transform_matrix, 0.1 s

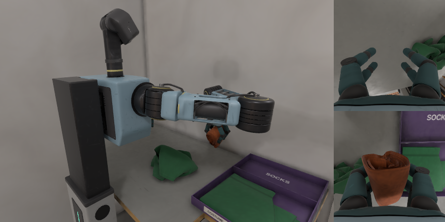R 422 -239 199, 21 -1 -98, -4 -100 0, 23, tips 18 -20 131, 19 19 131, -19 19 131, -19 -19 131. L 397 277 136, 1 -26 -97, 3 -96 26, 56, tips 18 36 131, 19 -36 131, -19 -36 131, -19 36 131. Base. Camera -324 -684 574, 66 70 -27, 72 -69 -3
right matrix: 0.977 -0.044 0.207 0.422 -0.043 -0.999 -0.009 -0.239 0.208 0.000 -0.978 0.199; gripper: 0.023; thumb: 0.018 -0.020 0.131; index: 0.019 0.019 0.131; middle: -0.019 0.019 0.131; ring: -0.019 -0.019 0.131
left matrix: 0.999 0.031 0.009 0.397 0.032 -0.965 -0.262 0.277 0.000 0.262 -0.965 0.136; gripper: 0.056; thumb: 0.018 0.036 0.131; index: 0.019 -0.036 0.131; middle: -0.019 -0.036 0.131; ring: -0.019 0.036 0.131
base: 0.000 0.000 0.000

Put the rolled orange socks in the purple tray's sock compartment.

right matrix: 0.977 -0.044 0.208 0.425 -0.043 -0.999 -0.009 -0.243 0.208 0.000 -0.978 0.199; gripper: 0.022; index: 0.019 0.019 0.132; middle: -0.019 0.018 0.131; ring: -0.019 -0.018 0.130
left matrix: 0.999 0.030 0.010 0.397 0.032 -0.964 -0.262 0.277 0.002 0.263 -0.965 0.136
